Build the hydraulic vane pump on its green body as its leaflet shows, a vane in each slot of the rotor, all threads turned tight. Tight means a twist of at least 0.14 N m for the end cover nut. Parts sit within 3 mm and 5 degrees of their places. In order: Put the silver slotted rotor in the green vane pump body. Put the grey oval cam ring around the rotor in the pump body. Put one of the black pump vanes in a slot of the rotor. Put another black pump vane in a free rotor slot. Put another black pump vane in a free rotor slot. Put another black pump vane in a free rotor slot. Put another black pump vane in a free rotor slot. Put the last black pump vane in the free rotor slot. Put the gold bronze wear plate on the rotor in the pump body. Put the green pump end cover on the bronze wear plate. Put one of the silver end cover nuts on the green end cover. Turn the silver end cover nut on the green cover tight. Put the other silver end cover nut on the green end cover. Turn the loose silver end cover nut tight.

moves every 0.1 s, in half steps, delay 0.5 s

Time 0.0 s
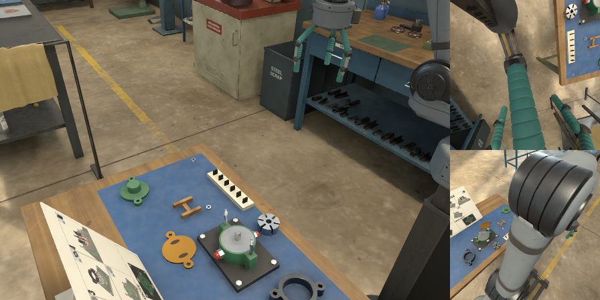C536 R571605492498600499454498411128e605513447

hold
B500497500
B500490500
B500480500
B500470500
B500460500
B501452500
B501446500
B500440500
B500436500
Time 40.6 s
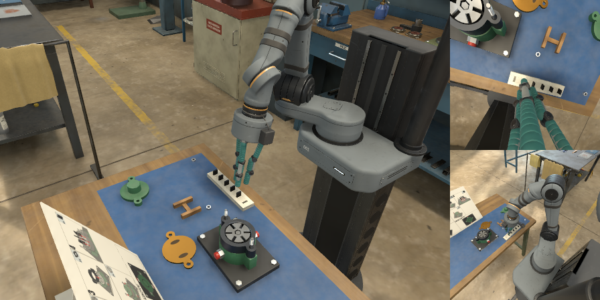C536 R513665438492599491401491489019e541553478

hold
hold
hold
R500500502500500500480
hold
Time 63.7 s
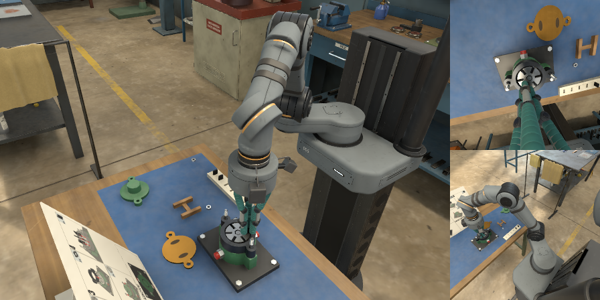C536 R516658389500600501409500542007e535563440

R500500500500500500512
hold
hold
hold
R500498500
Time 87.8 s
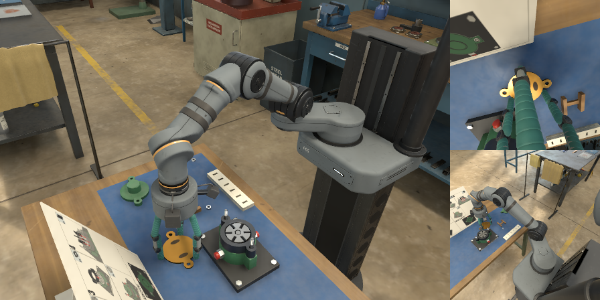C536 R475678392500600500411500546082e510583433

R569404496480498512500
R579412496487498507500
R587426494502498498500
R591444496514498489500
R585476495523498483500
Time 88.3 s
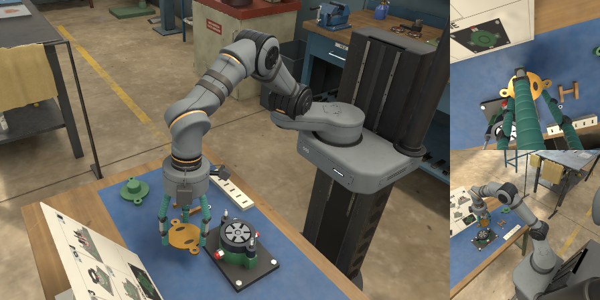C536 R482660391491599487411498546082e522568445

R569508498527498482500
R543530499520498488500
R520538500511498494500e492522473
R507530503
R500516502
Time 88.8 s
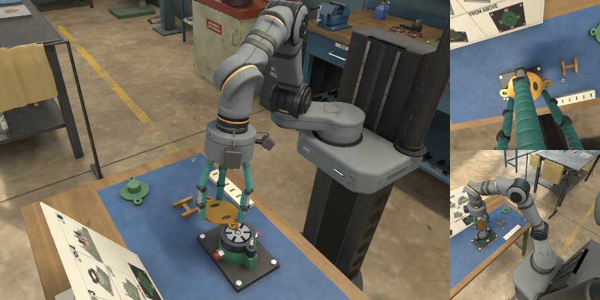C536 R504643390494599490410499544082e534559450

R500506500
hold
R500500500
hold
R500498500
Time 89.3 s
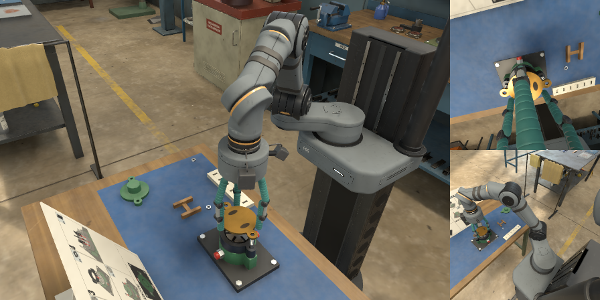C536 R510650390500600499410500543082e533563443

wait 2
R500500500
R500502498
R500504498
R500506498
R500508500
R500510502
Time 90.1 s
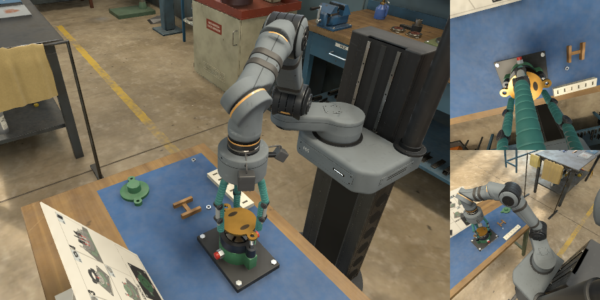C536 R510651390500600499410500543082e533563443

R500512500
R500510500502500500500
R500508500
R500508500
R500510500
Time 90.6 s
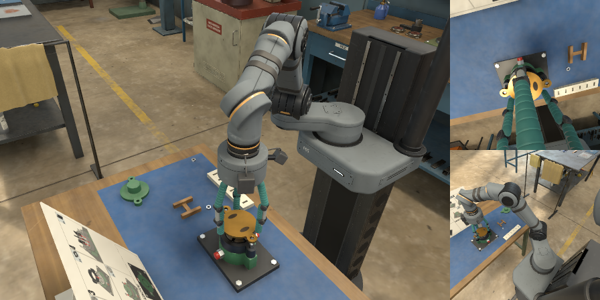C536 R510652390500600499410500543082e533564442

R500510502
R500510502
R500510500
R500508500
R500508500
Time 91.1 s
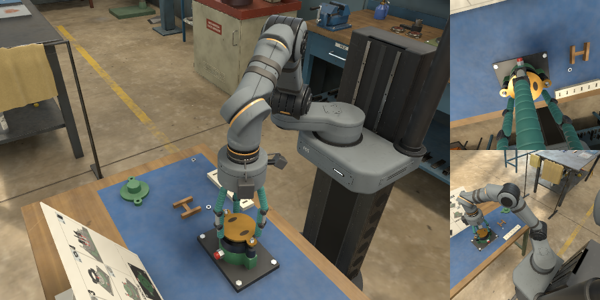C536 R510656390500600500410500543082e533565441

R500506500
hold
R500502500
hold
hold
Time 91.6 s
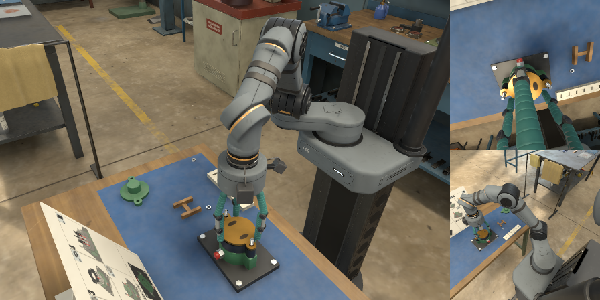C536 R510659390500600500410500543082e532566441

R500498500
hold
hold
hold
R500500500500500500511
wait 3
R500494500
R498478502
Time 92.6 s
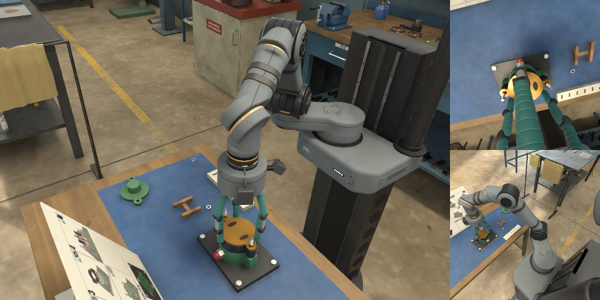C536 R510659390500600500410500543082e532566441

R485458515498500502500
R457440539498500509500
R432438565497500513500
R415454581495502513500
R406474589495502515500
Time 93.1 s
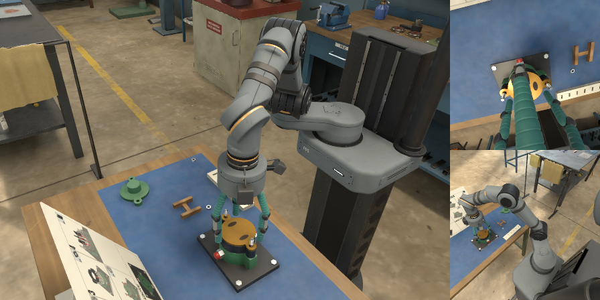C536 R510658390500600500410500543093e532565441

R402488590495502517500
R400498588495502517500
R400506588495502517500
R400514588495502517500
R399522586493502518500
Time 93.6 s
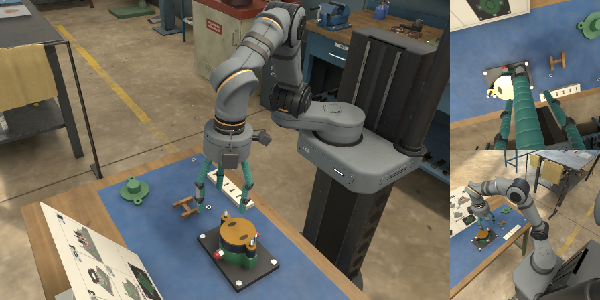C536 R494645404490599496410493544093e532559458

R400528582493500516500
R405536575495500515500e467522539
R415542562497502515500
R434544544496502511500
R450538525497500507500
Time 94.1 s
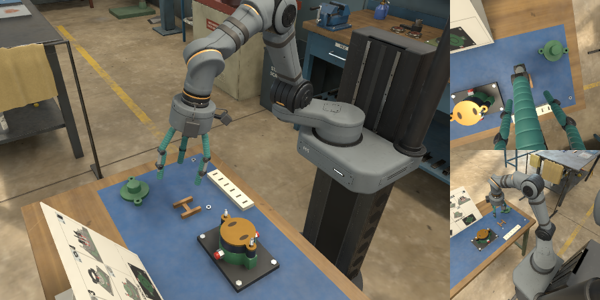C536 R468646428475597492413482545093e528558473

R469530510499500504500
R486520501
R496510499
hold
hold
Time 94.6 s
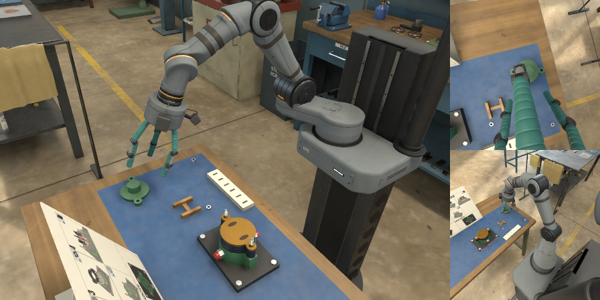C536 R446656445465593488415474547093e518564480

hold
hold
R493504497502500491460
R487510495506500480460
R476518491512500469460
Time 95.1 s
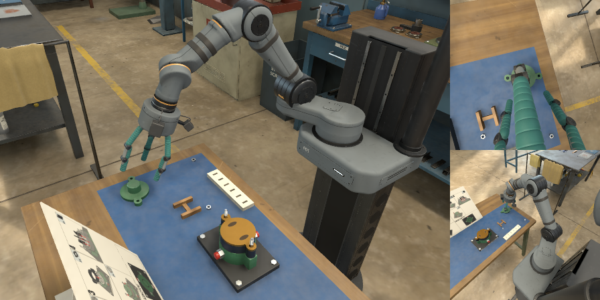C536 R443660446464592488416473546093e517566479

R471524490514500460463
R474528491513502463500
R480530492512502469500
R489528496507500482500
R496530499503500495500
R499528504
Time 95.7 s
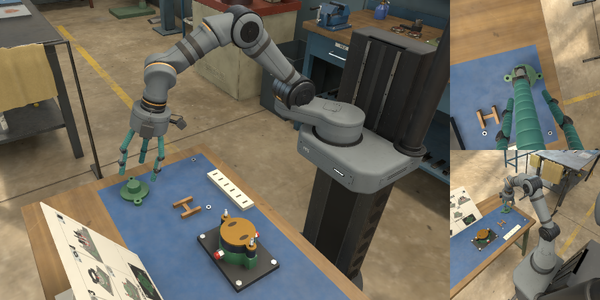C536 R440662445480598493412486545077e502575471

R500526502
R498524498500500500500
R498518498
R500508500
hold
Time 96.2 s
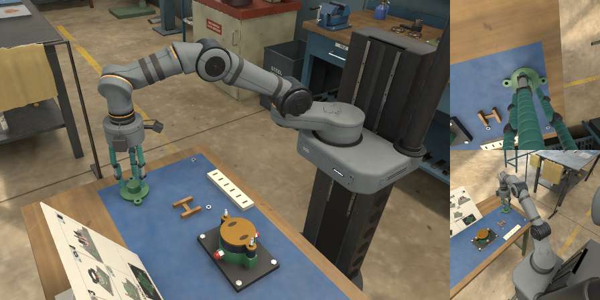C536 R436670443500600500411500545051e491587463

hold
hold
R500500500500500500472
R500500500
hold
